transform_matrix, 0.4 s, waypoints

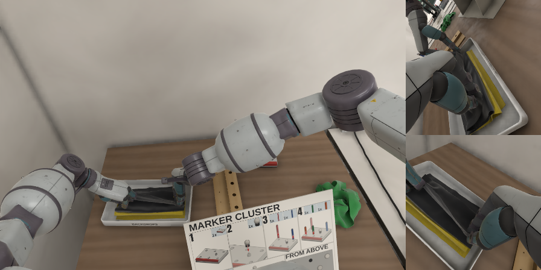R 673 230 65, -16 22 -96, 99 3 -15, 0, tips 20 48 154, 28 63 155, 6 61 154. L 718 429 62, 27 -7 -96, 30 95 1, 0, tips 17 -52 153, 32 -62 155, 6 -68 156. Base. Camera 28 240 931, 73 -14 -66, -24 -97 -6
right matrix: 0.007 0.988 -0.157 0.673 0.975 0.028 0.220 0.230 0.221 -0.155 -0.963 0.065; gripper: 0.000; thumb: 0.020 0.048 0.154; index: 0.028 0.063 0.155; middle: 0.006 0.061 0.154
left matrix: -0.914 0.305 0.267 0.718 0.297 0.952 -0.072 0.429 -0.276 0.014 -0.961 0.062; gripper: 0.000; thumb: 0.017 -0.052 0.153; index: 0.032 -0.062 0.155; middle: 0.006 -0.068 0.156
base: 0.000 0.000 0.000

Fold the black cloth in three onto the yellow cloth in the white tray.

right matrix: 0.006 0.987 -0.158 0.673 0.975 0.029 0.218 0.229 0.220 -0.156 -0.963 0.065; gripper: 0.024; thumb: 0.021 0.035 0.154; index: 0.030 0.081 0.155; middle: 0.006 0.079 0.154
left matrix: -0.916 0.301 0.266 0.719 0.293 0.953 -0.073 0.429 -0.276 0.011 -0.961 0.062; gripper: 0.026; thumb: 0.022 -0.035 0.153; index: 0.029 -0.081 0.154; middle: 0.006 -0.080 0.155
